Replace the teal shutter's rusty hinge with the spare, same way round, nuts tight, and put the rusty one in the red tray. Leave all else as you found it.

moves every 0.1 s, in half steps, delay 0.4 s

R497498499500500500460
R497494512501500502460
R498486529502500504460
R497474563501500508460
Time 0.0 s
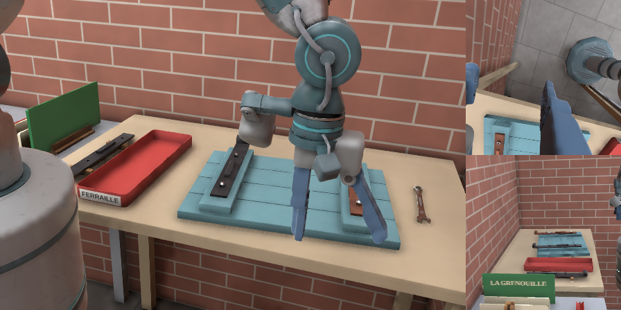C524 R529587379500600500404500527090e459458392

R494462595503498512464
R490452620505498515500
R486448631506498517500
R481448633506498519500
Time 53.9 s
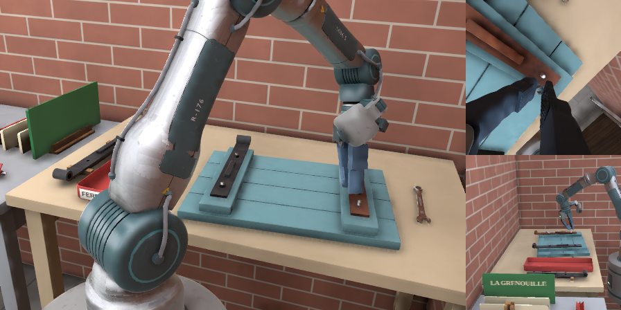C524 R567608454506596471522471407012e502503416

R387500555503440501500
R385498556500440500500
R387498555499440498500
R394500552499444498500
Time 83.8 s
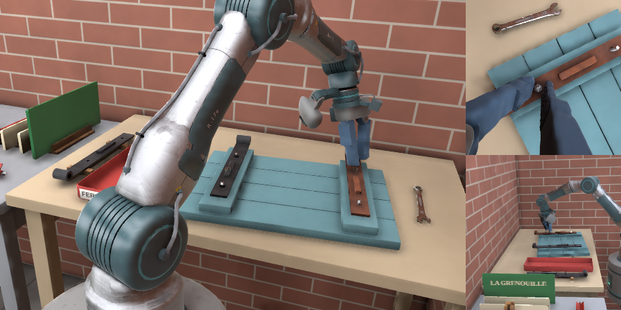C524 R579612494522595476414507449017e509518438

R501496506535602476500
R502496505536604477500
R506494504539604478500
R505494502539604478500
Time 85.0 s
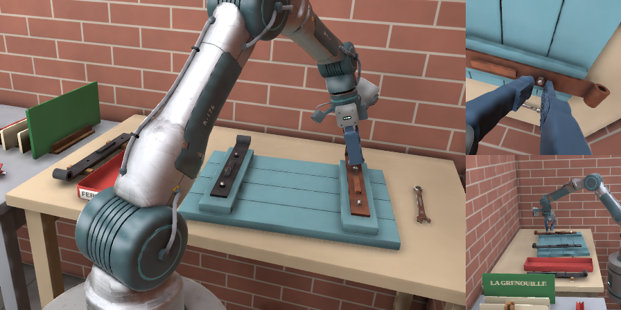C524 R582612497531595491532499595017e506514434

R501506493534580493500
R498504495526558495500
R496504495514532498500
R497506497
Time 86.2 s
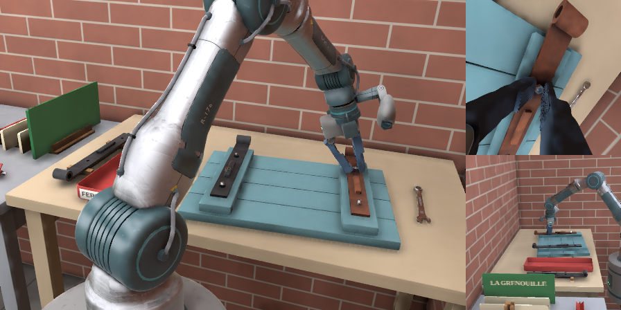C524 R583617495536593499593464495012e505512431

R496506500500482500500
R496506502500462500500
R497508503501446502500
R495508504499434503500
R495508504498432501500
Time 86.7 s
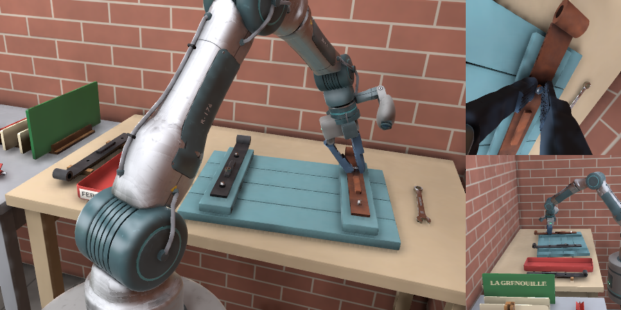C524 R583617495536593499593464496012e505512431

R495508502500434500500
R493508503501438502500
R493508503498440501500
R493508503500440500500
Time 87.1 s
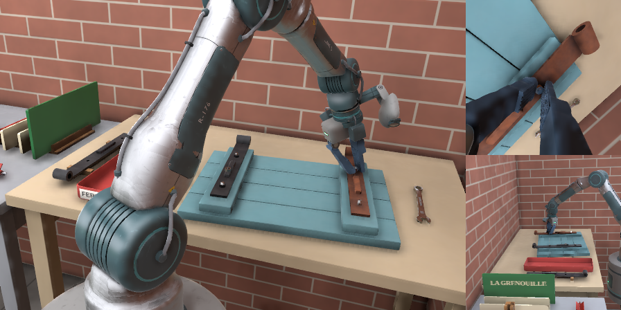C524 R583617497534593513587464534012e505510427

R492508501500440500500
R492508501500436500500
R492506501498432501500
R492506501498428501500
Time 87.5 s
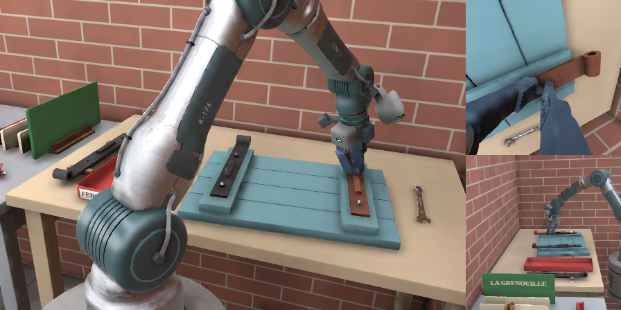C524 R582617497525593526564464568012e506508424

R491506500500420500500
R489506500500412500500
R488506499500404500500
R490506498500398500500
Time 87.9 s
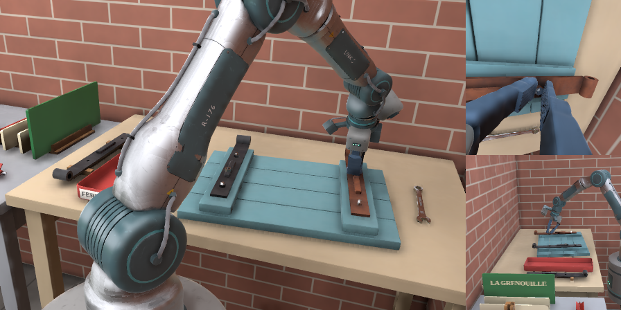C524 R581617498510594534527465590012e510509422

R489506496500394500500
R491506495500392500500
R490506493500392500500
R492506493499394498500
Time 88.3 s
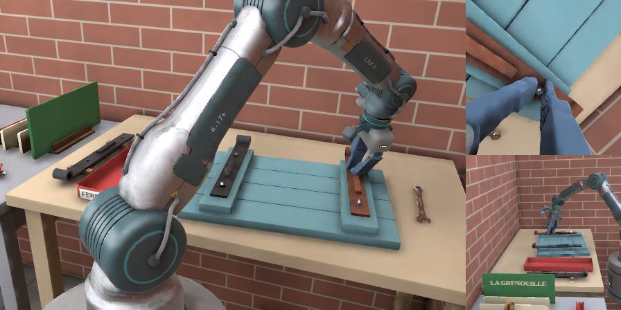C524 R580617498488594533468465588012e517514423

R494506492499394498500
R496506491500394500500
R496506491500394500500
R498506490502394499500
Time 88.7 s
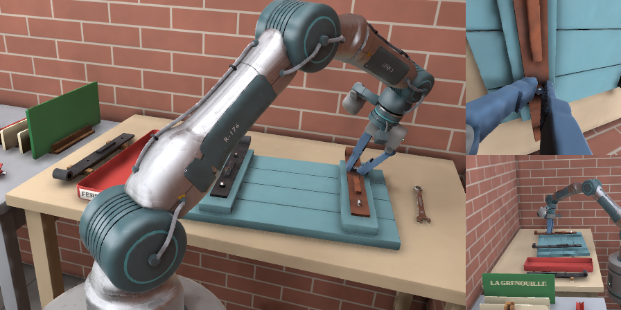C524 R579617496468594515416465541012e526525430

R500506491502392499500
R502506490500392500500
R505506491500394500500
R506506493500394500500
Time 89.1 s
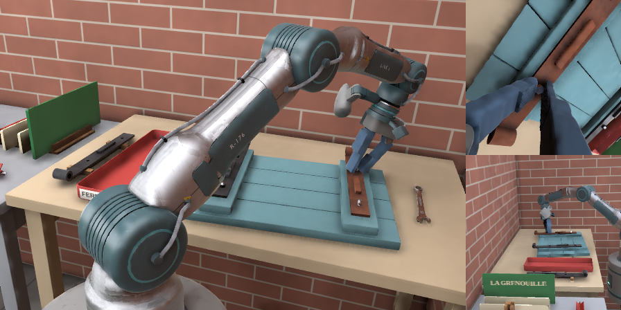C524 R578617495467594489411465471012e530536439

R506506495502394499500
R507506497500392500500
R506506499500396500500
R504506500500414500500
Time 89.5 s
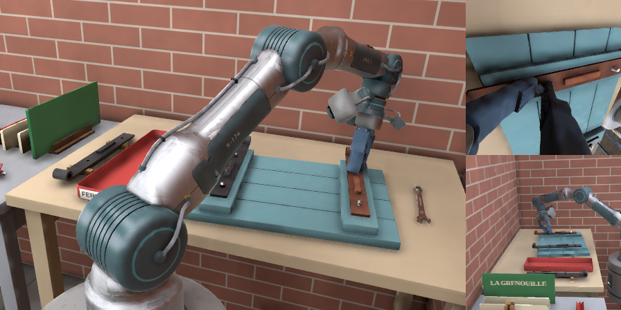C524 R579617493484594470456466417012e526538445

R503506501501438502504
R500502500500466500500
R499496498500486500500
R498488496
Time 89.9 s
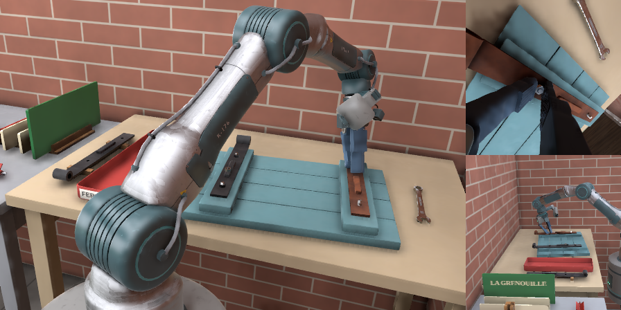C524 R581617493509594467524466409012e518529445

R498482496
hold
R498492496
hold
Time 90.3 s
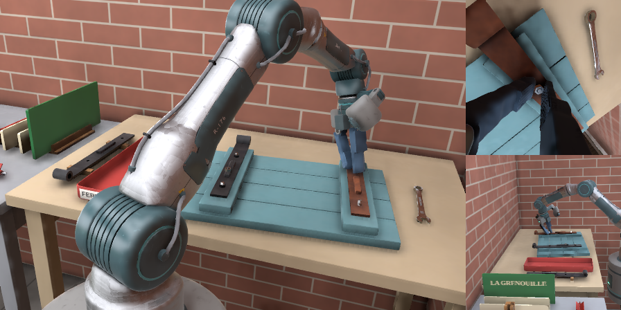C524 R582616493516594470543466416016e514525443

hold
R495494498503522492500
R495492498511546484500
R493490499517572475500
R490488498521590469500
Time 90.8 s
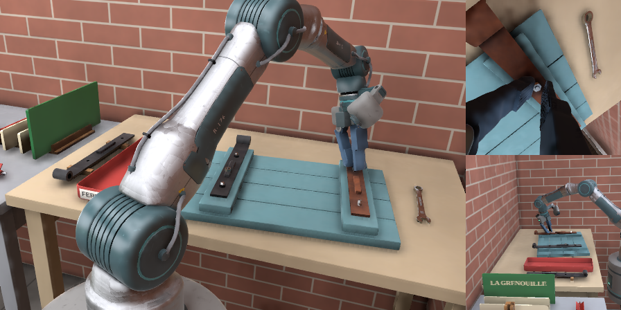C524 R582615493516594470543466416016e514524442

R489488500523600468500
R489490500525602467500
R493492503526602469500
R493494503526602471500
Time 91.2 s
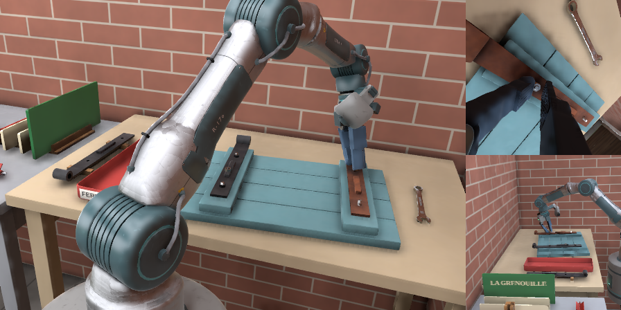C524 R581614493516594472512470406016e513522441

R494496505529604472500
R494496505529604472500
R496498506529602472500
R499498507530602474500
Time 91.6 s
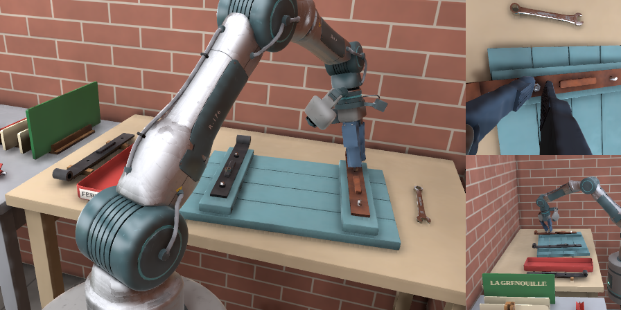C524 R580612493519595475440492421016e510519439

R501500506531602475500
R501500506533604476500
R503498507534604478500
R502494505534604478500
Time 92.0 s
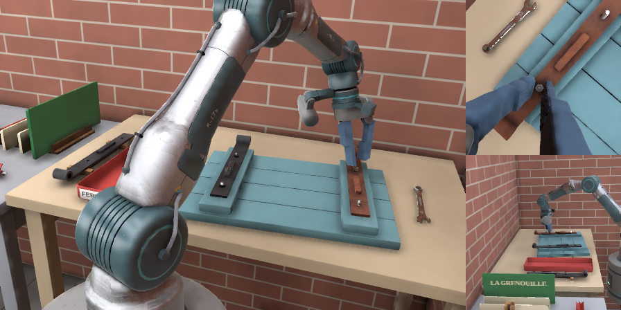C524 R579612495522595480403519485016e508517437

R504494505535604480500
R503494503535604480500
R507496501536604482500
R506498499537604484500
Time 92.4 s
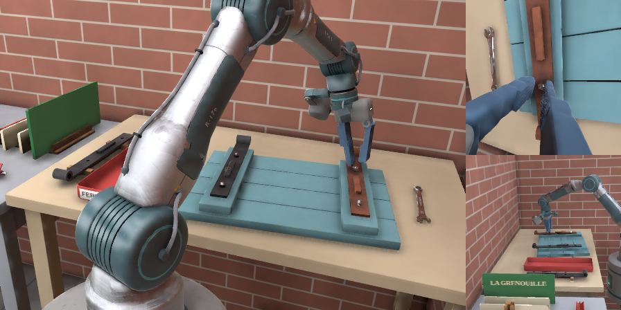C524 R580612496525596485425529560016e508516436

R505498498537604484500
R505498496537604485500
R503500497540604487500
R504504494540604487500
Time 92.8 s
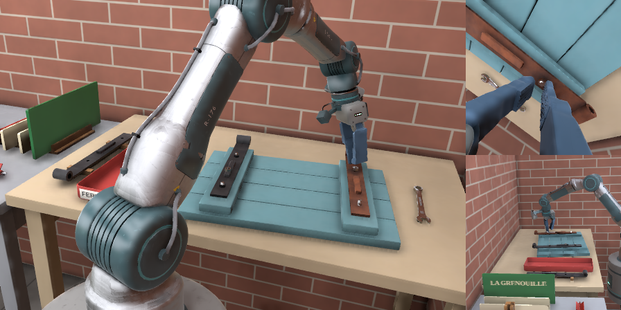C524 R581612497528595489493513599016e507515435

R501506493539604489500
R501506493540600491500
R499504494532580494500
R499504494524558496500
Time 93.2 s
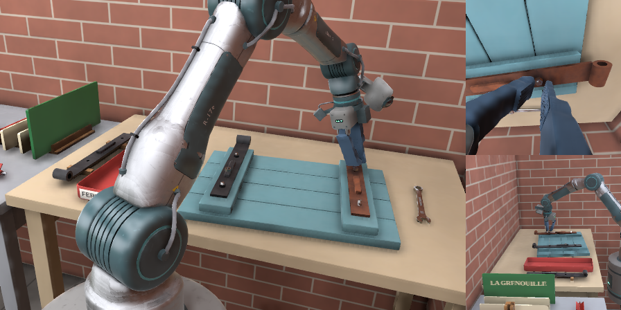C524 R583612497530595494564485575016e507513433

R498506496512532497500
R497508497
R496508500500500500500
R495508498500500500494
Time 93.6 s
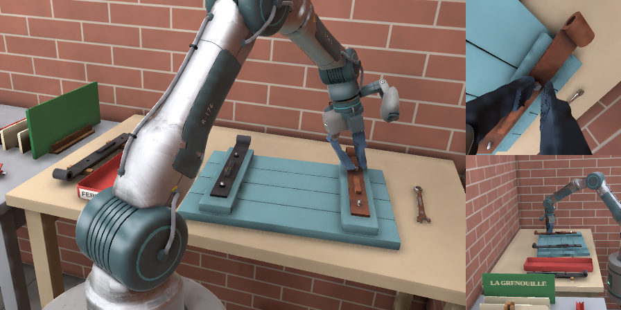C524 R583614496533594498594467511016e506512431

R495506498
R495508498
hold
R497508499
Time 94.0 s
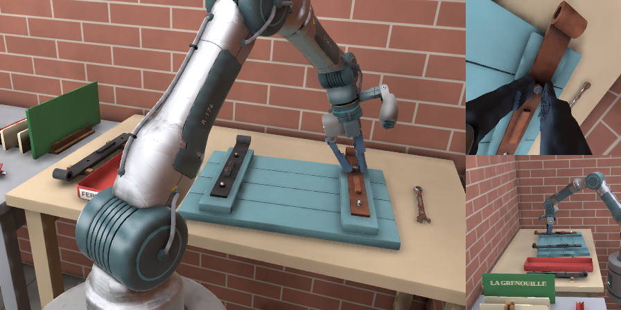C524 R583616496534594498594466495016e506512431

hold
hold
hold
hold
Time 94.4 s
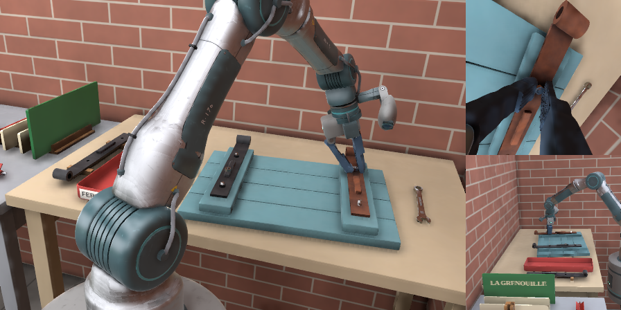C524 R583617495534594498594466495012e506512432

R497508499501482502500
R496508502501464502500
R497508503499446503500
R495508504498434501500
R495508504500430500500
R495508502500434500500
R495508502500436500500
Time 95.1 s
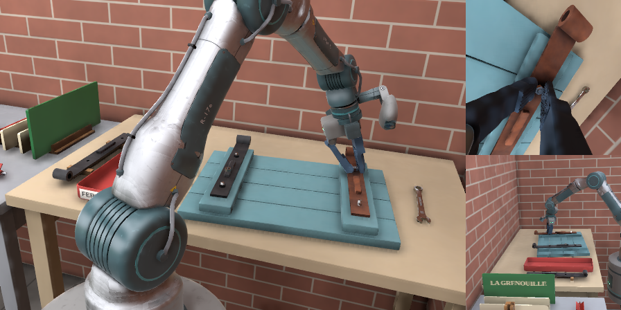C524 R583617496534594503594466506012e506511430

R495508502499438503500
R493508503499438503500
R493508503500438500500
R493508503500434500500
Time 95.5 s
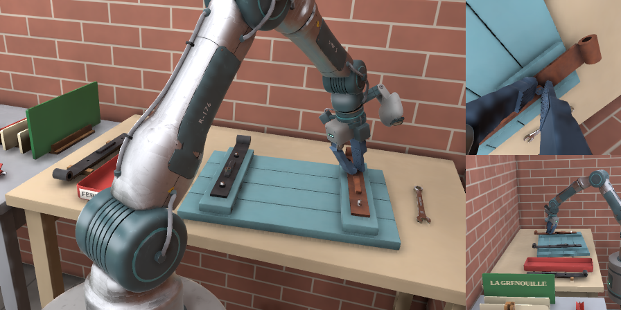C524 R583617497529594518581466548012e506509426

R492508501500432500500
R492508501500426500500
R491508500500420500500
R489508500498412501500
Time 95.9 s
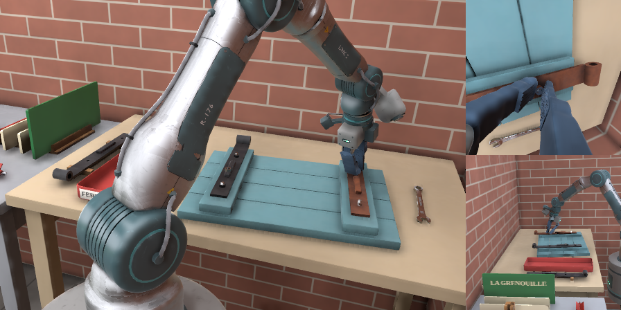C524 R582617498518594528552466579012e508509423

R488506499498406501500
R488506499500400500500
R489506496500396500500
R489506494500394500500
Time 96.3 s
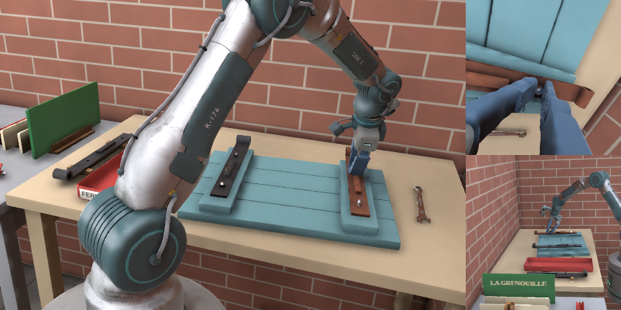C524 R581617498502594533505467594012e513512423

R490506493500394500500
R492506493500394500500
R494506492500394500500
R494506492500394500500
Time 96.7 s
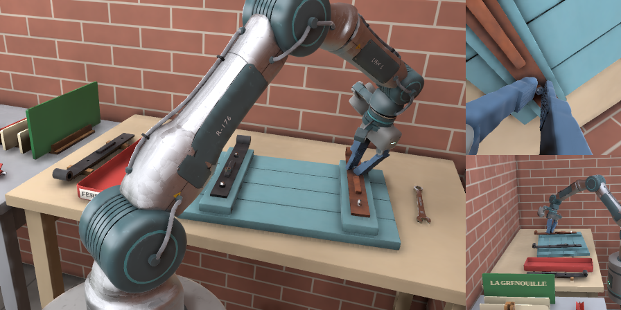C524 R579617497480595526443468575012e522519427

R496506491500394500500
R498506490500394500500
R500506489500394500500
R502506490500394500500
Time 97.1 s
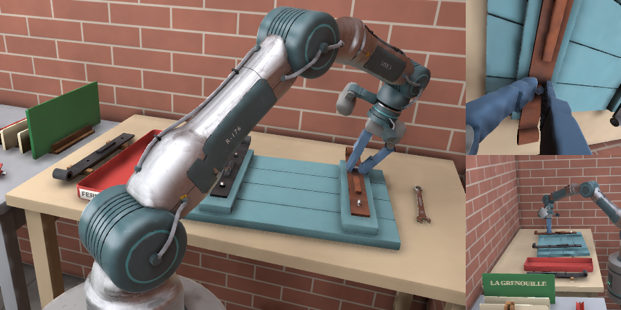C524 R578617496468595505406468515012e528530435

R503506492500394500500
R506506493500394500500
R506506495500394500500
R507506497501394502500
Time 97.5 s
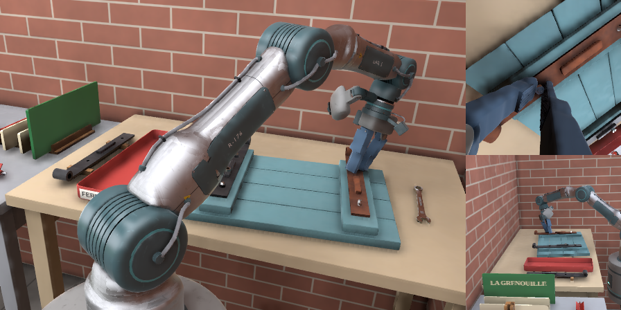C524 R579617494474595482422468446012e527536442

R505506498500396500500
R504506500500414500500
R502506499500438500504
R501500497500466500500
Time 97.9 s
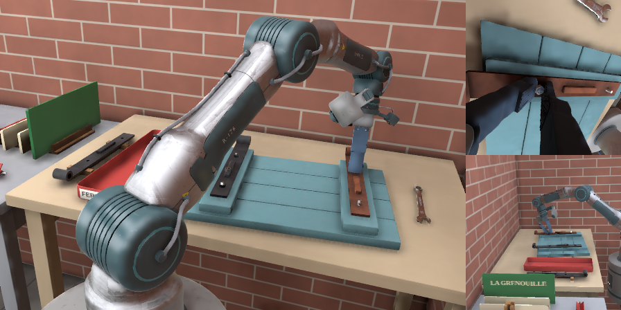C524 R580617493494595469481468407012e521533445

R498496496
R498488496
R498482496
R498484496
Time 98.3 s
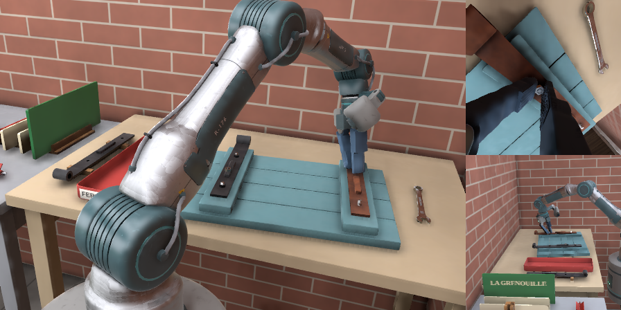C524 R582617493513595471538469413012e515525442

hold
hold
hold
R497494497504520494500
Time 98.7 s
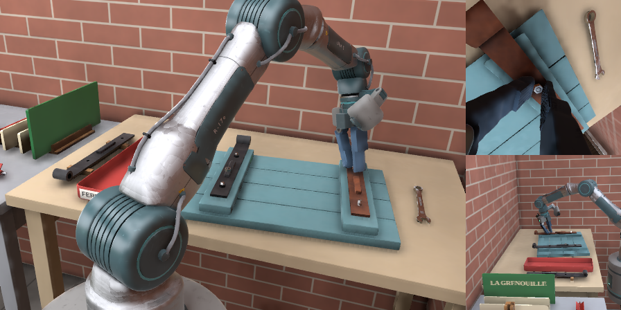C524 R582615493514595472543469415017e514524441

R495492498509544485500
R492490497515572476500
R490488498520592471500
R491488500522602471500
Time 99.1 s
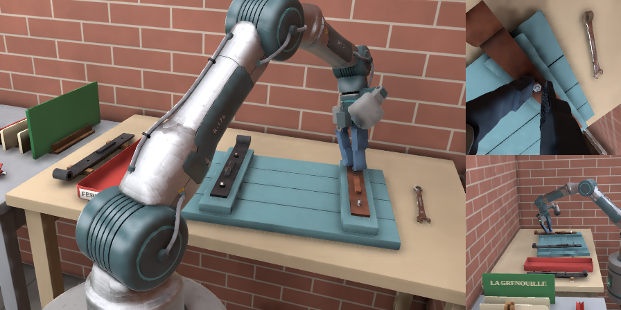C524 R582615493514595472542469415017e514523441

R492490501524602470500
R491494504525602472500
R491494504525604472500
R494496505525604473500
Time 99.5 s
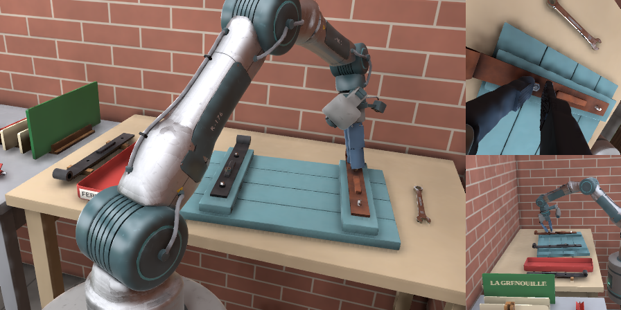C524 R581613493516595475484478404017e512521439

R494496507526604475500
R496496506529604476500
R499498507529604476500
R499500507529604476500
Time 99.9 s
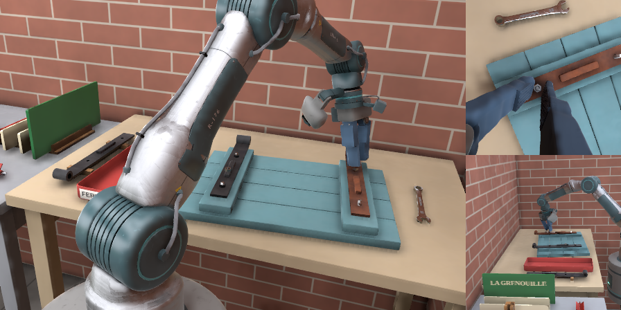C524 R580612494519596479420503441017e510518438

R499500507530604478500
R502498505530604478500
R504494505530604480500
R504494505531604482500
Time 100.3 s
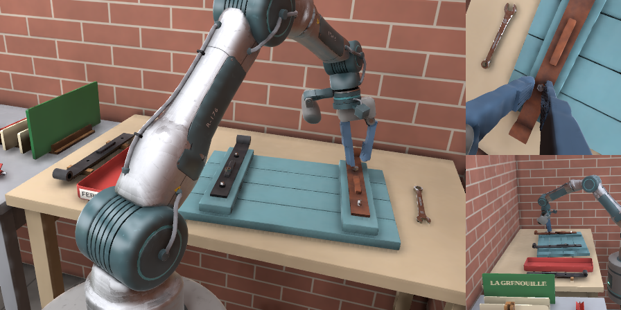C524 R579612495521596483404524515017e509517437

R503494503534606483500
R505498502534606483500
R506498499534604483500
R506498499535604484500
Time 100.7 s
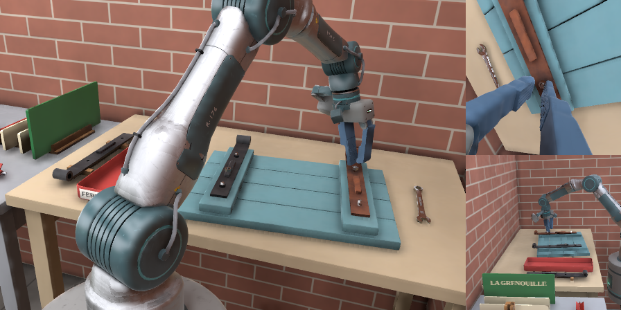C524 R580612497524596487447524581017e508516436

R505496496536606486500
R504500494536606488500
R504502494536604488500
R503506492537604490500
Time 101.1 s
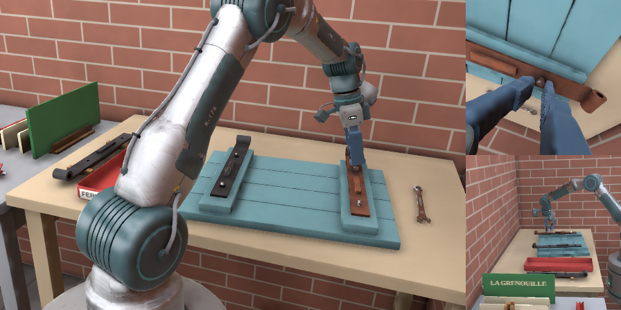C524 R582612497527596491522503598017e508515435

R501506493536600493500
R499506494530582493500
R498504496522560495500
R497504497512532497500
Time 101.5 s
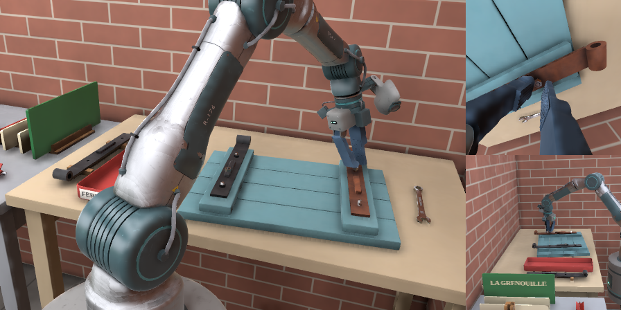C524 R583613497529595496582477552017e507513433

R497508497
R497508497
R497508499500500500494
R496506500
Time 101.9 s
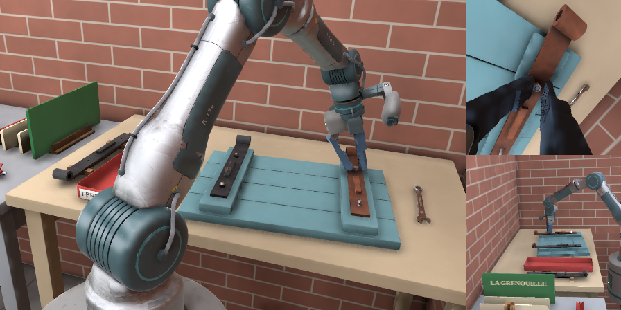C524 R584615496531595498595469497017e506512431

R495508498
hold
hold
hold
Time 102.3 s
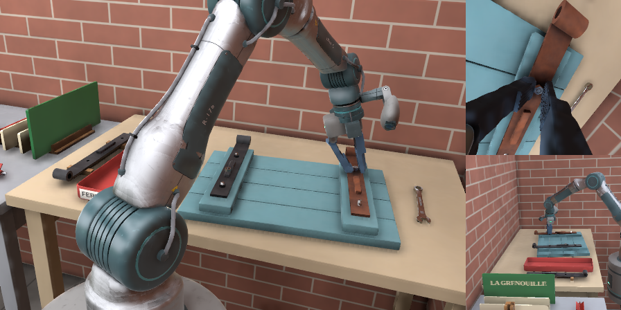C524 R583617495532595499595468495013e507513431

hold
R498508501499482503500
R496508502499464503500
R497508503501446502500
R495508504500434500500
R495508504500430500500
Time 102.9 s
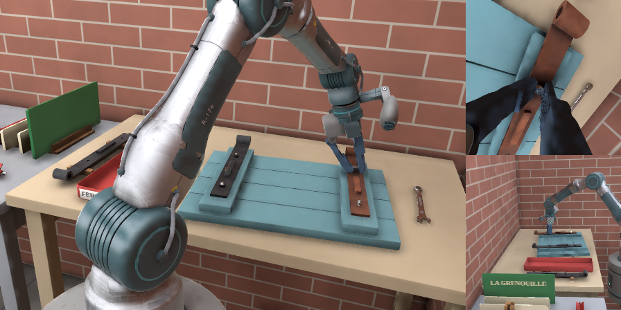C524 R583617495532595499595468495013e507513432

R495508504498432501500
R495508502499434503500
R495508502501436502500
R495508502500436500500
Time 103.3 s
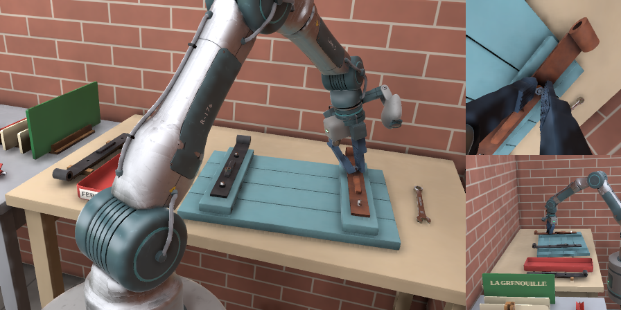C524 R583617496530595510591468528013e506511428

R493508503500434500500
R493508503500432500500
R492508501500430500500
R492508501500424500500
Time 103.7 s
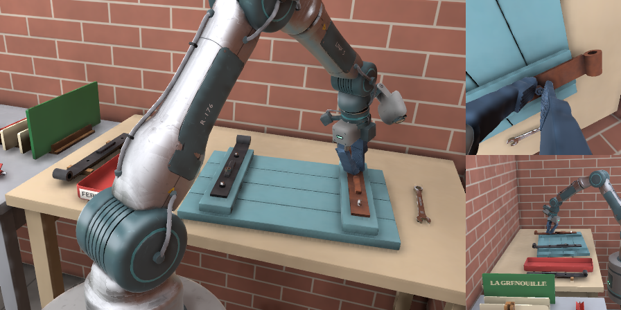C524 R582617497522595522568469567013e508510425

R489508500500418500500
R489506500500412500500
R488506499500408500500
R488506497500402500500
